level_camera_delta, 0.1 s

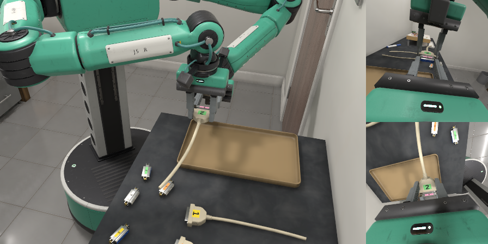R 53 467 652, 3 100 0, -96 2 27, 41. L 65 477 698, -26 0 -97, -97 0 26, 37. Camera 609, 1 60 80, 100 -2 0

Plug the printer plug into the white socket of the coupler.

R500499503500500500490 L501500502500500500463
